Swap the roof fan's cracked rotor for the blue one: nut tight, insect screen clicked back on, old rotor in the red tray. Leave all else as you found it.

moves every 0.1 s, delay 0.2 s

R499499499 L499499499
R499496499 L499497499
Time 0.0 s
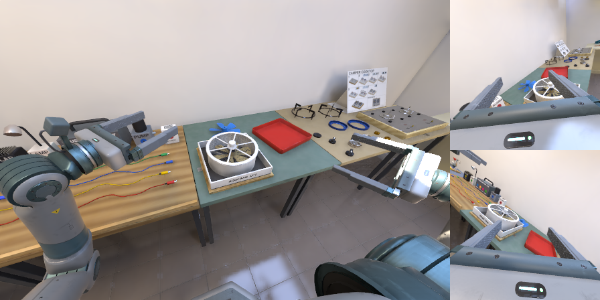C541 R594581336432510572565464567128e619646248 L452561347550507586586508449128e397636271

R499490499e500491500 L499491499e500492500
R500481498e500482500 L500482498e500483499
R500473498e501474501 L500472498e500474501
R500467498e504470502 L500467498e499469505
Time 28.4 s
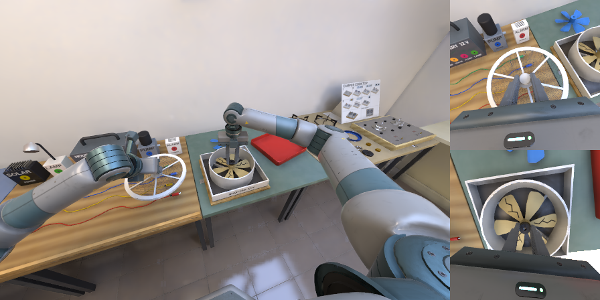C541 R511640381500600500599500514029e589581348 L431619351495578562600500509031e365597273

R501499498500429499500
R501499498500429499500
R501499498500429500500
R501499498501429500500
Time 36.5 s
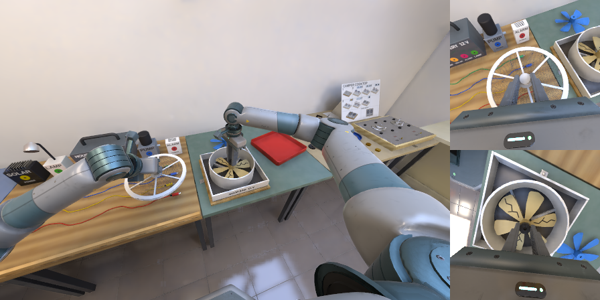C541 R511639381500600500439500579029e590575349 L431619351495578562600500509031e365597273

R501499499501429500500
R501499499501429500500
R501499499501429500500
R501499499501432500500
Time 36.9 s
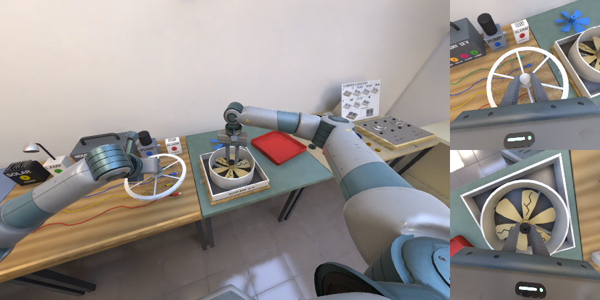C541 R511639381500600499400500507029e590573349 L431619351495578562600500509031e365597273

R501499499501445500500
R500499499501461500510
R500499499500478500500
hold
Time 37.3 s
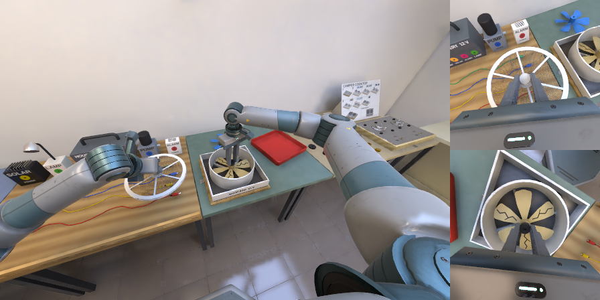C541 R511639381500600500425499434029e590572350 L431619351495578562600500509031e365597273

hold
R500498499501503500500
R500498499501522500500
R500499499500544500500
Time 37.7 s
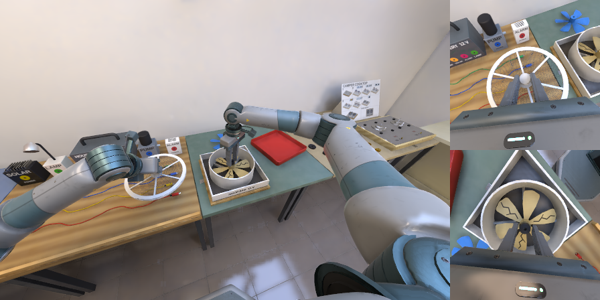C541 R511639381500600499439499421039e590572350 L431619351494578562600500509031e365597273

R500499499500560500500e496503501
R500499499500565500500
R500499499500567500500
R500499499500567500500
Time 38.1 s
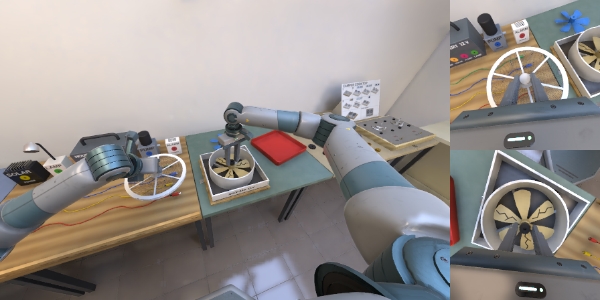C541 R511639381500600500413500451039e590572350 L431619351495578562600500509031e365597273

R500499499500568501500
R500499499500567501500
R500499499500567501500
R500499499500567500500e498503500
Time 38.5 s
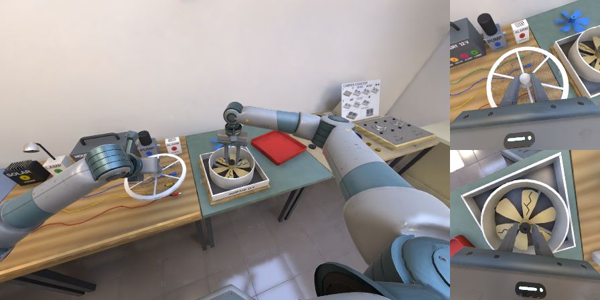C541 R511639381500600500404500528039e590574350 L431619351495578562600500509031e365597273

R500499499499568500500
R501499498500568500500
R500499498500568500500
R500499499500567500500
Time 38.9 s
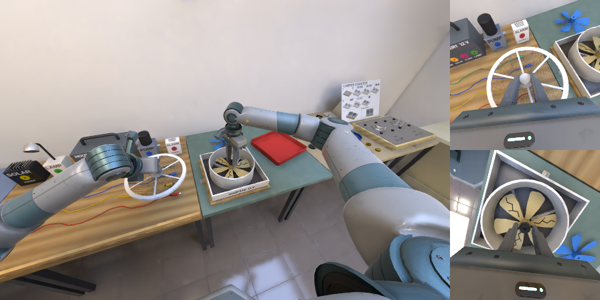C541 R511639381500600500453500588039e590575349 L431619351495578562600500509031e365597273

R500499499500567501500
R500499499500567501500
R500499499500567500500
R500499499500568500500
